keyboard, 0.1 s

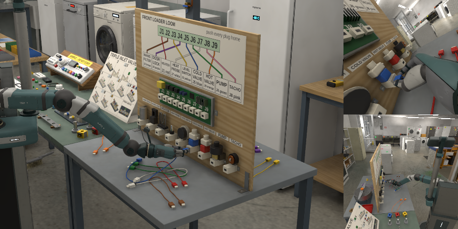R 51 917 2144, 81 16 56, 57 2 -82, 4, tips 15 35 124, 15 63 125, 7 44 64. Base. Camera 995, 0 33 94, 100 1 0

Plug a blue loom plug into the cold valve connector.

> s2 z7 thumb 0 -2 0 index 0 1 0 middle 0 1 3
